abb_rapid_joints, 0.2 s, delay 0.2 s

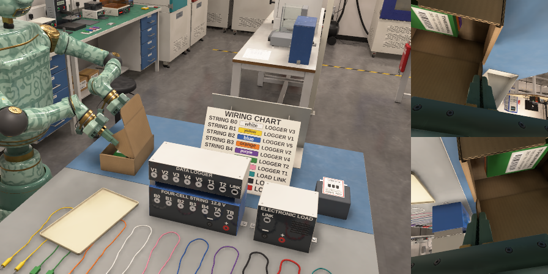R joints 78 35 -98 118 44 -94 120, 528 -109 140, 78 4 -62, -6 100 -1, 2. L joints 69 34 -88 117 43 -99 115, 528 101 142, 78 -4 -62, 5 100 1, 2. Torso joints 352. Base. Camera 1114 -1379 893, -16 87 -46, 98 21 5
T_ROB_R: MoveAbsJ [78.4,35.2,-97.9,118.0,44.4,-93.9,119.7], vmax, fine, tool0;
T_ROB_R: g_MoveTo 2.4;
T_ROB_L: MoveAbsJ [69.4,33.8,-87.6,117.3,43.5,-98.6,114.7], vmax, fine, tool0;
T_ROB_L: g_MoveTo 2.3;
Set_torso [352.4];
Set_base [0.0,0.0,0.0];

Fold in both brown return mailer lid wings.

T_ROB_R: MoveAbsJ [68.7,32.0,-102.9,116.7,21.6,-103.5,136.3], vmax, fine, tool0;
T_ROB_R: g_MoveTo 0.2;
T_ROB_L: MoveAbsJ [61.0,30.6,-94.0,115.5,19.2,-104.6,129.7], vmax, fine, tool0;
T_ROB_L: g_MoveTo 0.1;
Set_base [0.0,-0.1,0.0];
